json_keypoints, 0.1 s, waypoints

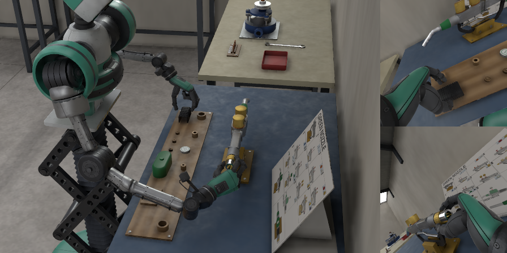R 529 -139 931, 3 100 -3, 91 -2 41, 33, tips 15 22 124, 24 70 125, 6 71 125, -10 40 66, -22 39 60. L 267 315 857, 3 -23 -97, -100 -6 -1, 52, tips 15 -13 124, 24 -80 125, 6 -80 125, -10 -40 66, -22 -40 59. Base. Camera 731 -1568 1969, -19 83 -53, 98 21 -3
{"right": {"points": [524.8, -258.5, 934.3, 504.3, -138.2, 919.5, 552.8, -139.0, 941.6], "thumb": [14.9, 22.1, 124.4], "index": [23.9, 69.5, 125.3], "middle": [6.2, 71.4, 125.0], "ring": [-10.0, 39.9, 66.0], "little": [-21.6, 38.7, 59.5]}, "left": {"points": [264.1, 343.0, 973.2, 231.4, 313.2, 856.0, 303.4, 317.5, 857.0], "thumb": [15.5, -13.0, 124.3], "index": [23.8, -80.1, 125.4], "middle": [6.2, -80.2, 124.8], "ring": [-10.0, -40.5, 66.2], "little": [-21.9, -39.6, 59.3]}, "base": [0.0, 0.0, 0.000]}

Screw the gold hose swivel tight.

{"right": {"points": [526.3, -258.6, 936.7, 502.7, -138.4, 929.8, 553.3, -139.0, 931.5], "thumb": [15.2, 23.7, 124.4], "index": [23.4, 67.5, 125.2], "middle": [6.2, 68.2, 125.0], "ring": [-10.0, 39.9, 65.7], "little": [-21.1, 39.1, 59.3]}, "left": {"points": [264.0, 342.7, 973.3, 230.9, 312.9, 856.1, 303.6, 317.2, 857.1], "thumb": [16.3, -12.4, 124.3], "index": [23.8, -80.2, 125.4], "middle": [6.2, -80.3, 124.8], "ring": [-10.0, -40.6, 66.1], "little": [-21.6, -39.8, 59.3]}, "base": [0.0, 0.1, 0.000]}
